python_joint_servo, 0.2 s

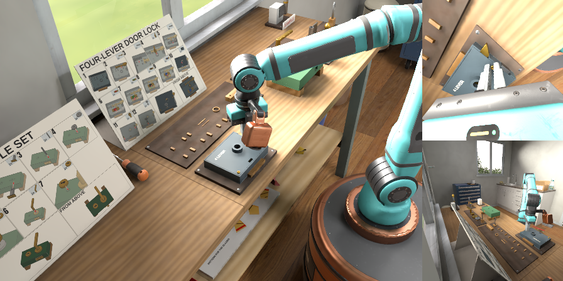R joints -52 -8 113 0 75 -102, 374 400 906, 0 0 -100, -43 -90 1, 7. Camera -285 1117 1737, 57 -50 -65, -69 -72 -5
arm.servo_j([-0.906, -0.131, 1.975, 0.001, 1.302, -1.788])
arm.gripper.move(0.007)

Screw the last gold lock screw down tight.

arm.servo_j([-0.904, -0.131, 1.975, 0.004, 1.301, -1.189])
arm.gripper.move(0.000)
